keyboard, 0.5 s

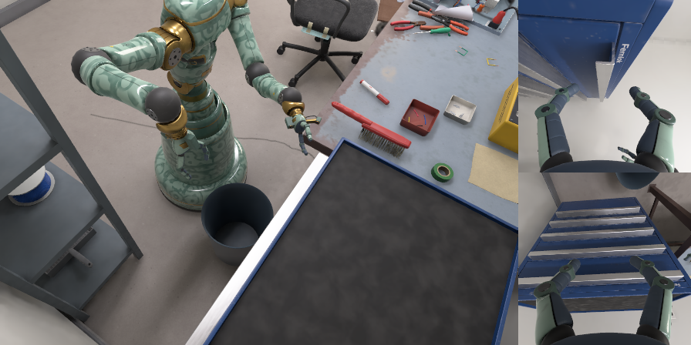R -95 672 434, 32 93 -20, 54 -1 84, 51, tips 0 -31 96, 0 31 97. L 180 750 564, 23 0 -97, 0 -100 0, 52, tips 0 32 96, 0 -31 97. Camera 848, 6 84 53, 100 -7 0

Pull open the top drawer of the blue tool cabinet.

L> d10 f2 s39 e1 x11 thumb 0 -6 0 index 0 4 0
